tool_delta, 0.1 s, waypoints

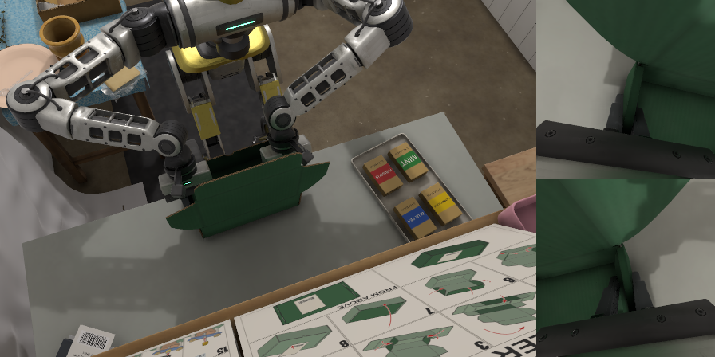R -154 976 370, 20 86 -47, -94 3 -35, 21. L 65 995 453, 16 89 -42, -93 0 -36, 9. Base. Camera 1821, 1 90 43, 100 -1 0

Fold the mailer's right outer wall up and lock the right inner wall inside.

R501506502498499498489 L491501511498502503491 B500500500
